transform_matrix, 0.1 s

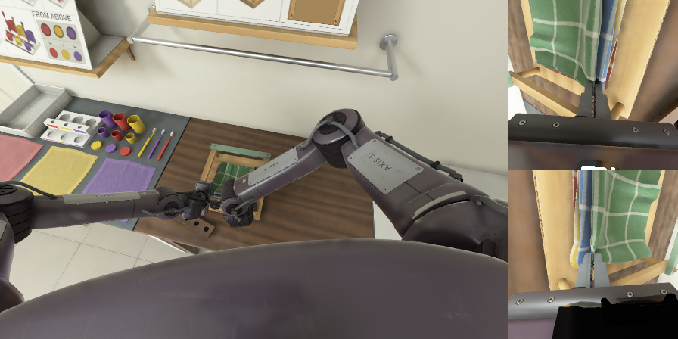R 415 -18 842, 54 -12 -84, 82 -17 55, 2. L 462 121 839, 54 -10 -84, -79 29 -54, 2. Base. Head -8 60. Camera 122 -8 1581, 49 -7 -87, -14 -99 0
right matrix: 0.207 0.818 0.537 0.415 0.978 -0.168 -0.120 -0.018 -0.008 0.550 -0.835 0.842; gripper: 0.002
left matrix: -0.299 -0.789 0.537 0.462 -0.951 0.290 -0.103 0.121 -0.074 -0.541 -0.838 0.839; gripper: 0.002
base: 0.000 0.000 0.000
head: -0.138 1.049

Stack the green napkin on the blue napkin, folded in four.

right matrix: 0.206 0.818 0.538 0.415 0.979 -0.168 -0.120 -0.018 -0.008 0.551 -0.835 0.844; gripper: 0.024
left matrix: -0.297 -0.788 0.538 0.462 -0.952 0.289 -0.102 0.120 -0.075 -0.543 -0.836 0.841; gripper: 0.024
base: 0.000 0.000 0.001
